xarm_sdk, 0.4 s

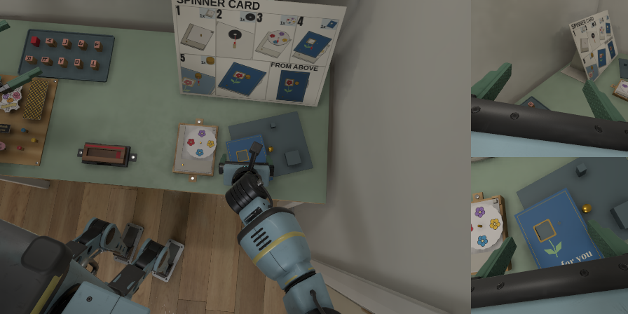R 456 -325 59, 53 17 -83, 33 -94 1, 110. L 463 235 274, 85 -50 -18, -53 -80 -28, 110. Base. Camera 274 -364 946, 20 8 -98, 36 -93 0
right.set_servo_cartesian([455.7, -324.5, 59.2, 179.3, -33.7, 19.6])
right.set_gripper_position(850)
left.set_servo_cartesian([462.6, 235.1, 273.7, -122.2, -70.5, -89.9])
left.set_gripper_position(850)
base.move(0.0, 0.0, 0.0)

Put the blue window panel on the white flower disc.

right.set_servo_cartesian([452.6, -337.2, 50.2, 179.1, -41.6, 34.0])
left.set_servo_cartesian([462.8, 235.1, 273.6, -122.3, -70.5, -89.8])
base.move(-0.1, 0.0, 0.0)
